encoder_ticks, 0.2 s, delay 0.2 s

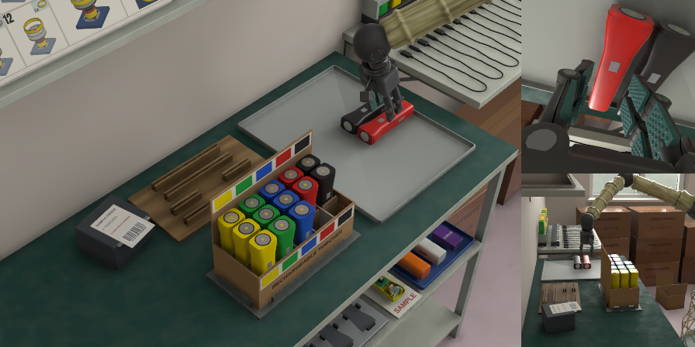R joints 128 54 28 94 -79 -78 -32, 708 -565 885, -18 -28 -94, 85 -52 -1, 44. Torso joints 603. Base. Camera 600 983 2108, 19 -70 -69, -97 -26 -1
3506,2664,2371,3120,1146,1165,1686,44,603,0,0,2048

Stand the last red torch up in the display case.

3503,2658,2367,3116,1144,1161,1680,44,603,0,0,2048
